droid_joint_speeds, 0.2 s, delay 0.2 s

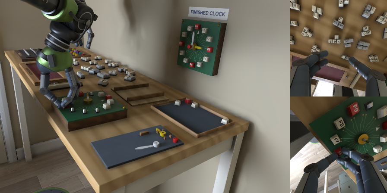R joints -34 -32 104 23 -95 59, 155 -153 870, 7 -19 -98, 90 -41 15, 1, tips 0 -10 145, 12 15 147, -12 1 143. L joints 22 -13 104 40 -95 86, 377 262 954, 0 -1 -100, 26 -97 1, 50, tips 0 34 145, 12 -34 146, -12 -33 147. Torso joints 837. Base. Camera -10 -746 1129, 56 74 -37, 81 -58 6

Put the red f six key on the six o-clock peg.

[0.54, 0.08, 0.20, -0.59, -0.51, -0.98, 0.88, 0.000, -0.031, 0.003, 0.000, 0.029, 0.000, 0.000, 0.040, 0.006, 0.00, 0.00, -0.01, 0.00, 0.00, 0.00, 0.60, 0.000, 0.000, 0.000, 0.000, 0.000, 0.000, 0.000, 0.000, 0.000, 0.001, 0.000, 0.000, 0.00]
